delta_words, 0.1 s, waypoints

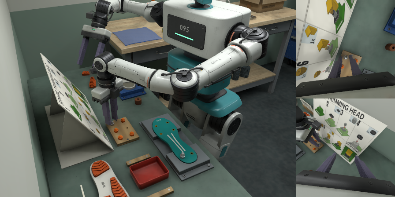R -276 509 1046, -30 82 -49, -85 0 52, 76. L -158 659 840, 0 100 0, 56 0 83, 30. Base. Camera 702, -1 55 83, 100 1 0

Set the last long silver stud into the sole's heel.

R right 1 L down 14 away 1 tipaway 0 close 30 B500500500
